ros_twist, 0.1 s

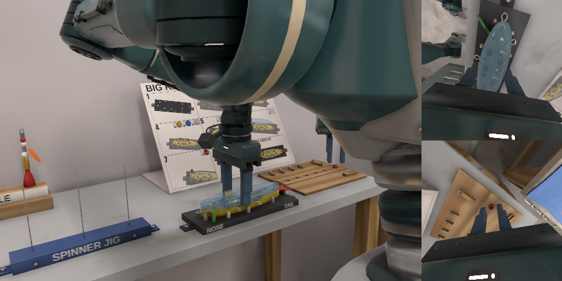R 451 -420 39, 0 0 -100, -64 -77 0, 23. L 381 -27 44, 0 1 -100, 100 0 0, 56. Base. Camera -233 405 341, 83 -50 -23, -52 -85 -3

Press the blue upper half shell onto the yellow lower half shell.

right_twist: {linear: {x: 0.000, y: 0.000, z: 0.000}, angular: {x: 0.00, y: 0.00, z: 0.00}}
right_gripper: {position: 0.023}
left_twist: {linear: {x: 0.002, y: -0.001, z: -0.013}, angular: {x: 0.00, y: 0.00, z: 0.00}}
left_gripper: {position: 0.048}
cmd_vel: {linear: {x: 0.000, y: 0.000}, angular: {z: 0.00}}
